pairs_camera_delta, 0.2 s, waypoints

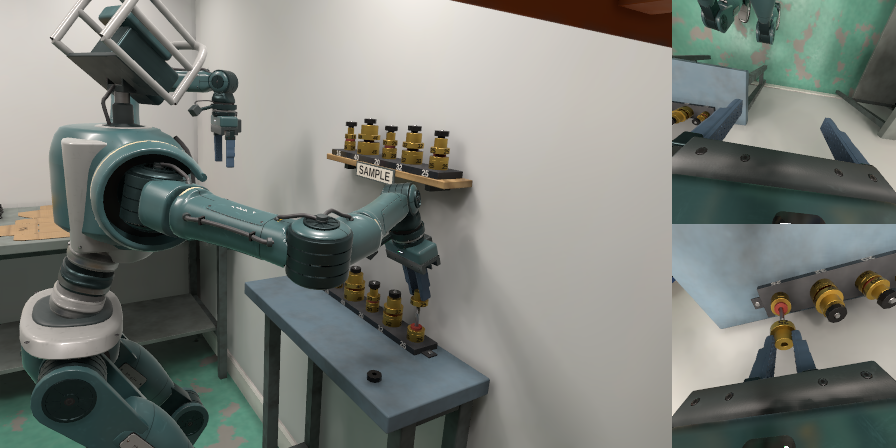R 171 137 977, 24 88 41, -52 -24 82, 23. L -312 -178 1326, -6 97 25, -47 -25 85, 110. Base. Camera 494, 6 -97 -25

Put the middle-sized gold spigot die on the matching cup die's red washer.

R: position x=-1 y=+5 z=+2 rotation rx=+0.3 ry=-0.3 rz=+0.2 grip=-23 | L: position x=+0 y=+0 z=+0 | base forward=+0 left=+0 turn_left=+0.0
